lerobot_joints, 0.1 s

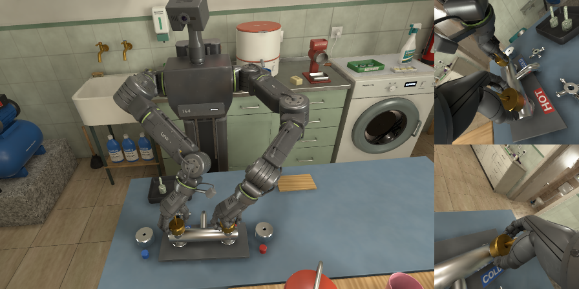R joints 110 -1 -136 69 93 -75 121, 618 -75 91, 0 -1 -100, 56 -83 1, 43, tips 12 10 104, 20 66 105, 5 65 106, -8 36 47, -18 35 43. L joints 89 25 -98 61 122 -58 -54, 622 78 92, 0 2 -100, -19 98 2, 42, tips 12 -12 104, 21 -68 106, 5 -67 106, -9 -36 47, -18 -35 43. Torso joints 680. Base. Camera 1136 67 735, -82 -1 -57, 3 100 -6
{"right_j1.pos": 109.8, "right_j2.pos": -0.9, "right_j3.pos": -136.0, "right_j4.pos": 69.2, "right_j5.pos": 93.4, "right_j6.pos": -74.7, "right_j7.pos": 121.2, "right_grip.pos": 53, "right_thumb_x.pos": 11.5, "right_thumb_y.pos": 10.1, "right_thumb_z.pos": 104.5, "right_index_x.pos": 20.1, "right_index_y.pos": 65.7, "right_index_z.pos": 105.4, "right_middle_x.pos": 5.1, "right_middle_y.pos": 64.9, "right_middle_z.pos": 105.7, "right_ring_x.pos": -8.2, "right_ring_y.pos": 35.8, "right_ring_z.pos": 46.8, "right_little_x.pos": -18.3, "right_little_y.pos": 35.2, "right_little_z.pos": 42.6, "left_j1.pos": 89.2, "left_j2.pos": 25.3, "left_j3.pos": -98.3, "left_j4.pos": 61.1, "left_j5.pos": 121.8, "left_j6.pos": -57.5, "left_j7.pos": -53.5, "left_grip.pos": 53, "left_thumb_x.pos": 11.7, "left_thumb_y.pos": -12.3, "left_thumb_z.pos": 104.4, "left_index_x.pos": 20.7, "left_index_y.pos": -67.8, "left_index_z.pos": 105.8, "left_middle_x.pos": 4.7, "left_middle_y.pos": -66.9, "left_middle_z.pos": 105.6, "left_ring_x.pos": -8.8, "left_ring_y.pos": -35.6, "left_ring_z.pos": 46.7, "left_little_x.pos": -18.4, "left_little_y.pos": -35.2, "left_little_z.pos": 42.7, "t1.pos": 679.8, "forward.pos": 0.0, "left.pos": 0.0, "turn_left.pos": 0.0}

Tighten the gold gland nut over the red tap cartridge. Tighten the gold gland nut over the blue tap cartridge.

{"right_j1.pos": 109.6, "right_j2.pos": 12.4, "right_j3.pos": -128.4, "right_j4.pos": 84.6, "right_j5.pos": 73.3, "right_j6.pos": -62.2, "right_j7.pos": 103.2, "right_grip.pos": 59, "right_thumb_x.pos": 11.5, "right_thumb_y.pos": 7.6, "right_thumb_z.pos": 104.5, "right_index_x.pos": 20.1, "right_index_y.pos": 68.6, "right_index_z.pos": 105.3, "right_middle_x.pos": 5.1, "right_middle_y.pos": 68.4, "right_middle_z.pos": 105.7, "right_ring_x.pos": -8.2, "right_ring_y.pos": 35.5, "right_ring_z.pos": 47.4, "right_little_x.pos": -17.8, "right_little_y.pos": 34.8, "right_little_z.pos": 42.8, "left_j1.pos": 101.0, "left_j2.pos": 28.9, "left_j3.pos": -116.8, "left_j4.pos": 80.2, "left_j5.pos": 103.4, "left_j6.pos": -34.3, "left_j7.pos": 0.3, "left_grip.pos": 59, "left_thumb_x.pos": 11.7, "left_thumb_y.pos": -8.7, "left_thumb_z.pos": 104.5, "left_index_x.pos": 20.7, "left_index_y.pos": -70.2, "left_index_z.pos": 105.8, "left_middle_x.pos": 4.7, "left_middle_y.pos": -69.4, "left_middle_z.pos": 105.6, "left_ring_x.pos": -8.5, "left_ring_y.pos": -35.4, "left_ring_z.pos": 46.8, "left_little_x.pos": -18.0, "left_little_y.pos": -35.3, "left_little_z.pos": 42.6, "t1.pos": 679.7, "forward.pos": 0.0, "left.pos": 0.0, "turn_left.pos": 0.0}
